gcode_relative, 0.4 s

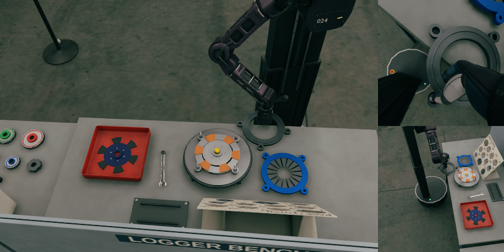R 142 -181 852, -66 25 -71, 68 -18 -71, 18, tips 13 13 105, 16 44 103, 5 42 100, -9 41 99, -17 32 46. Base. Camera 1072 -592 2170, -58 3 -81, 16 98 -7

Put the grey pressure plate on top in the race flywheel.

G91 G1 X-0.7 Y0.6 Z5.2 A-1.6 B-4.0 C0.2 S6.5
M100 (thumb) -2.7 -22.5 3.0
M100 (index) -0.5 -1.8 -2.7
M100 (middle) 1.5 4.3 5.3
M100 (ring) -1.5 11.0 5.8
